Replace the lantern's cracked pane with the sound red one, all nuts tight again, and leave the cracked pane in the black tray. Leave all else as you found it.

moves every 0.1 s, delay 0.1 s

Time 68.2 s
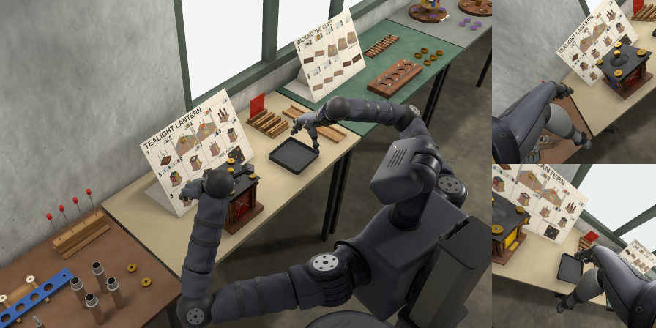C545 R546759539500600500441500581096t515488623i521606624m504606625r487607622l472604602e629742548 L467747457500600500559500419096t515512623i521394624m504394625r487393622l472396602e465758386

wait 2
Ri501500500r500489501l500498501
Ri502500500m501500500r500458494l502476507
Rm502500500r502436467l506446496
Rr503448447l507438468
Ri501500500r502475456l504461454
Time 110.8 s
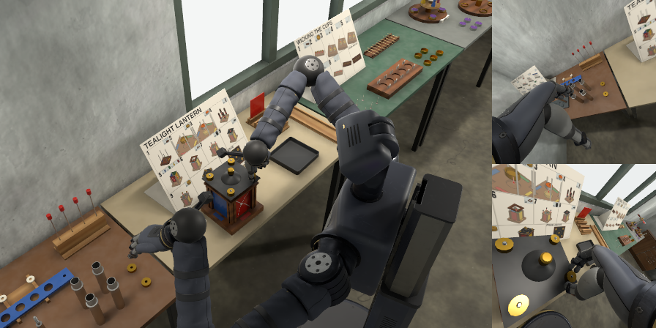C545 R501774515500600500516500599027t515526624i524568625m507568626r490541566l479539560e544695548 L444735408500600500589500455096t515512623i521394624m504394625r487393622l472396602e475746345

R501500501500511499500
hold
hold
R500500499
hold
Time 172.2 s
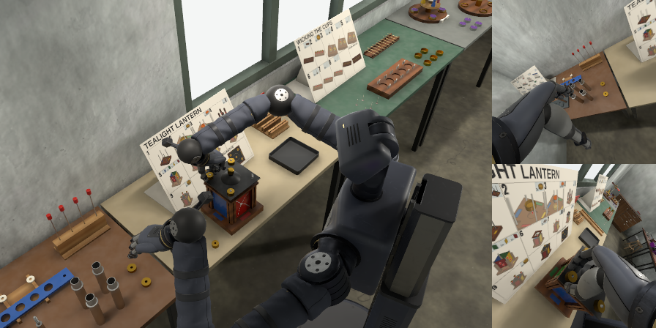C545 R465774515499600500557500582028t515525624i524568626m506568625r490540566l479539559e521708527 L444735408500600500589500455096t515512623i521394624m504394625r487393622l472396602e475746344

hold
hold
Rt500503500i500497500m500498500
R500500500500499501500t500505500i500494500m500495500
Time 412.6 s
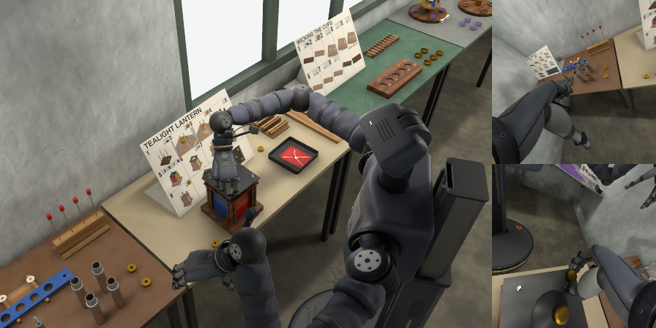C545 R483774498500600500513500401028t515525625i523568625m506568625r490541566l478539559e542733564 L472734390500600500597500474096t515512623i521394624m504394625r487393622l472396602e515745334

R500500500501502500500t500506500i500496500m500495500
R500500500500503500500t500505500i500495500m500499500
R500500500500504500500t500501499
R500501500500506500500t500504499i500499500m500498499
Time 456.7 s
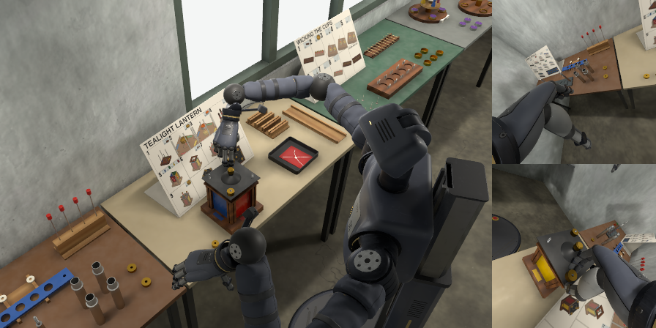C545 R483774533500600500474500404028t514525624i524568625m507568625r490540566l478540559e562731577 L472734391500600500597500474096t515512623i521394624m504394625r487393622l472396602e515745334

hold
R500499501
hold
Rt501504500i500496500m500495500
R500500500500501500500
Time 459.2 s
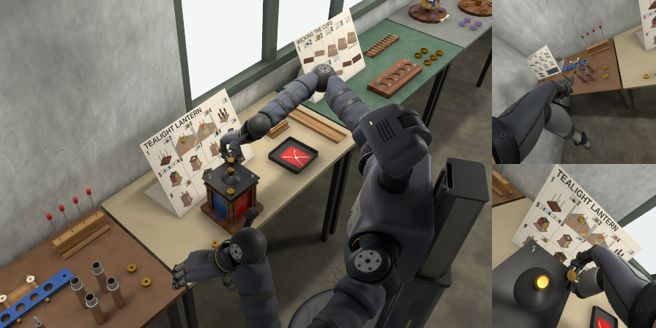C545 R483774533500600499423500564017t515530624i524563625m506561625r490541556l478542551e558720574 L472734390500600500597500474096t515512623i521394624m504394625r487393622l472396602e515745334

R500501500500554499500e464477464
R500501500500554500500e470467460
R500500501500555499500e474466457
R500500501500554499500e479477462
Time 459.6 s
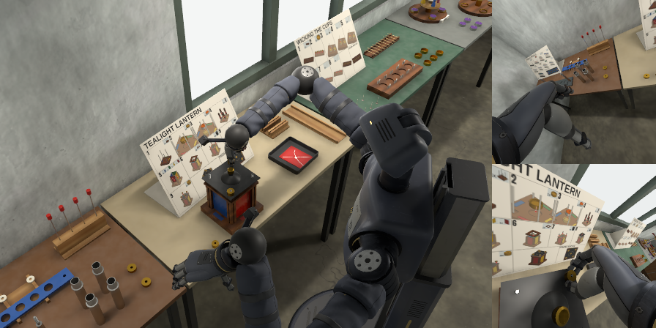C545 R483774533499600500502500600017t515529624i524562625m507561625r490543556l478542551e542711559 L472734390500600500597500474096t515512623i521394624m504394625r487393622l472396602e515745334

R499500501500546500500e484488471
R499500502499535500500e489495481
R500500502499521500500
hold
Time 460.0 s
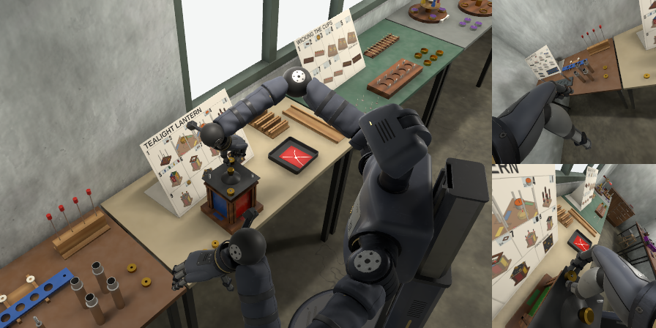C545 R483774533500600501564499577017t514529624i524562625m507561625r490543556l478542551e535704546 L472734390500600500597500474096t515512623i521394624m504394625r487393622l472396602e515745334

hold
R500500501500500500500
hold
hold
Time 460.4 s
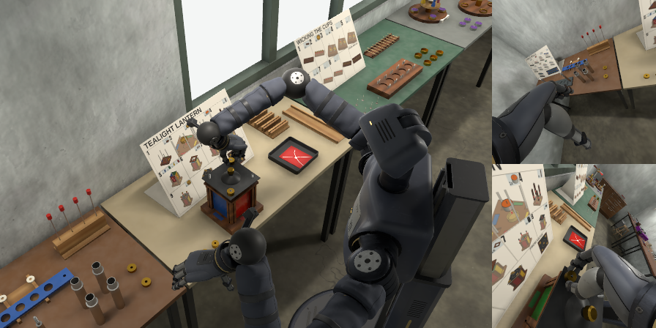C545 R483774533500600502569499572017t514529624i524562625m507561625r490543556l478542551e534705545 L472734390500600500597500474096t515512623i521394624m504394625r487393622l472396602e515745334

hold
Rt504513497i499497499m499496499
R500500502498498500500t502506499i500498500m500498500
R500500502498493500500t499500500i500501500m501500500
R500500502498484500500t500499500i500501500m501502500
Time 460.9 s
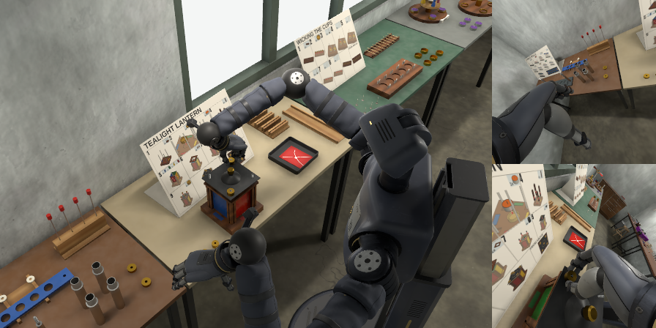C545 R483774533500600502568499573018t514529624i524562625m506561625r490543556l478542551e534704545 L472734390500600500597500474096t515512623i521394624m504394625r487393622l472396602e515745334

R500501501499473500500t500498500i500503500m500504500
R500501500499461500500t500498500i500503500
R500500500499451500500e522487519
R500499500499447500500
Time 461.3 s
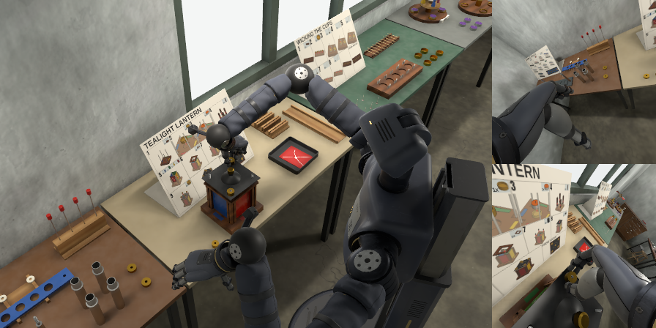C545 R483774533500600501536499593024t514526624i524564625m507564625r490543556l478542551e538702549 L472734391500600500597500474096t515512623i521394624m504394625r487393622l472396602e515745334

R501499500500447500500
R501500500500447500500t500500499e534498531
R500501500499446500500t500501500i500501501m500503500r500498504l501498502
R500500500499446500500t501501500i500502501r500499504l500499503e541520539
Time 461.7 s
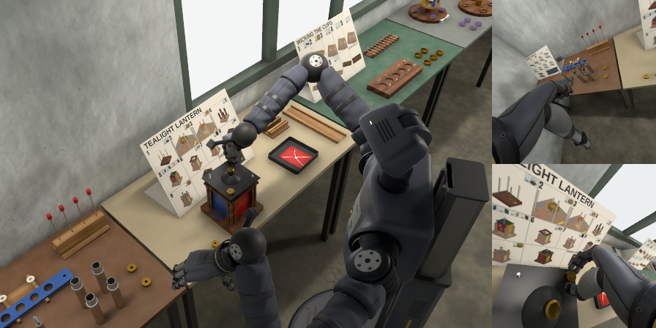C545 R483774533501600501467500594025t514525624i524565625m507565626r490543556l478542551e551699560 L472734391500600500597500474096t515512623i521394624m504394625r487393622l472396602e515745334

R500499500499447501500i500502500r500498507l501498506
R500500501499450501500
R500500501499453500500r500500504l500499502e532517521
R500500500500456500500r500500502l500500502
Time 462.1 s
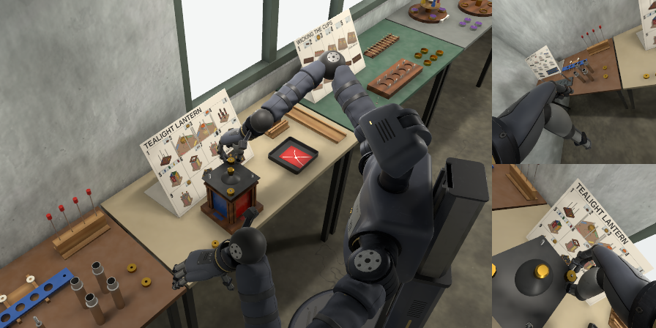C545 R483774533500600500409500542027t515526624i524567625m507568626r490541561l478540556e568708575 L472734391500600500597500474096t515512623i521394624m504394625r487393622l472396602e514745334

R499500500499460501500r500500502
R500500501499463500500
R499500501499463500500r500500502l501500501
R499500501499462500500l501500501e497528506
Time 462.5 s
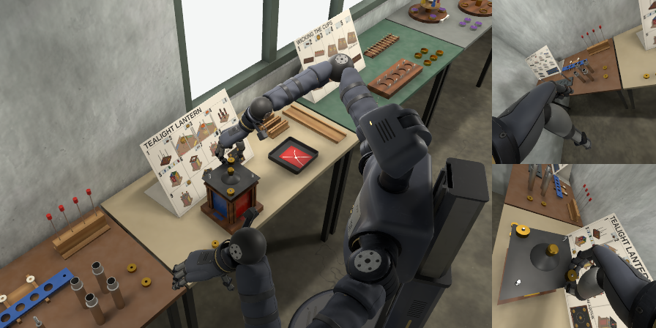C545 R483774533500600501404500473027t515526624i524568625m507568626r490541565l478539558e575714580 L472734391500600500597500474096t515512623i521394624m504394625r487393622l472396602e515745334

R499500501499461500500e489538504
R500501501500457499500e482535499
R500501500500453500500
R500500500499457500500
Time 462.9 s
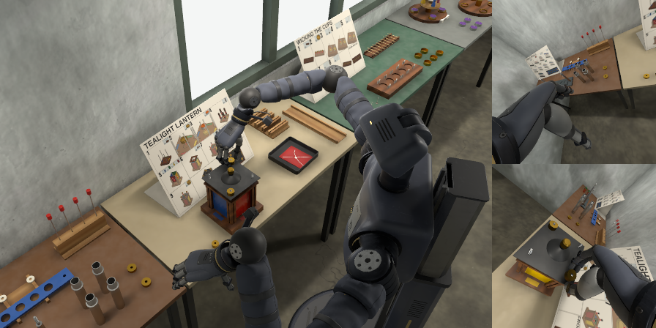C545 R483774533500600501435501424027t515526624i524568625m507568626r490541566l479539559e570727581 L472734391500600500597500474096t515512623i521394624m504394625r487393622l472396602e515745334

R500499499499467500500
R500499499500481500500
R500500500
hold
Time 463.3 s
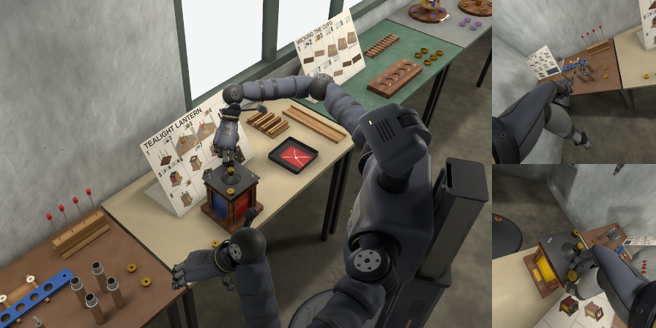C545 R483774533500600500479500402027t515526624i524568625m507568626r490541566l479539559e561731577 L472734390500600500597500474096t515512623i521394624m504394625r487393622l472396602e515745334

hold
Rt500503500i500498500m500496500
R500500500500501500500t500505500i500496500m500494500
R500500500500502500500
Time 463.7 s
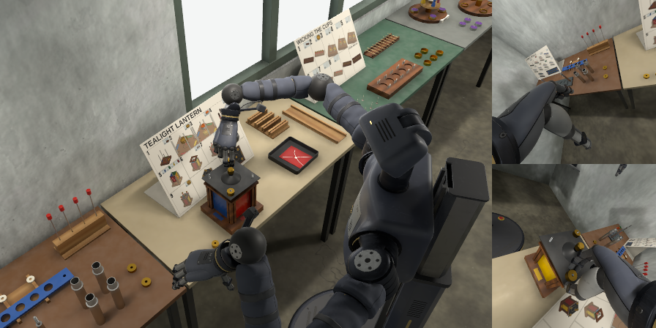C545 R483774533500600500479500402026t515526624i524567625m507567626r490541566l479539559e560731577 L472734391500600500597500474096t515512623i521394624m504394625r487393622l472396602e515745334

R500500501500503500500t500504500i500496500m500499499
R500500501500504500500t500499500i500496500
R500500501500506500500t500501500i500501500m500497499
R500500500501514500500t501506498i499499499m499494498r500500499e511495505
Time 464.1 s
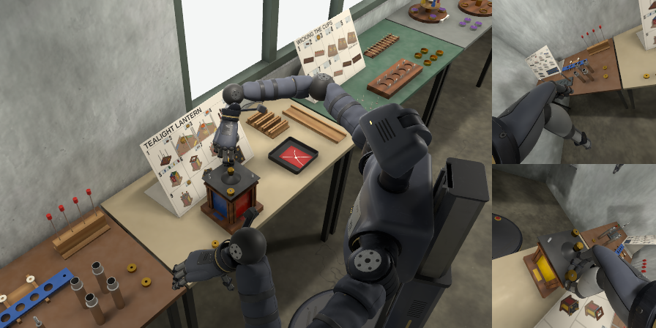C545 R483774533500600500475500403020t515530625i524564625m507565626r490541566l479539559e561731577 L472734390500600500597500474096t515512623i521394624m504394625r487393622l472396602e515745334

R500500500501523500500t501511497i499496499m499492498r500500497l500500497
R501500501500533501500t501513496i499494498m499492497
R501500501500541501500t501508498i499495499m500496499r500500497l501500497e526486509
R501500500500543500500t501508498r500500497l501501498
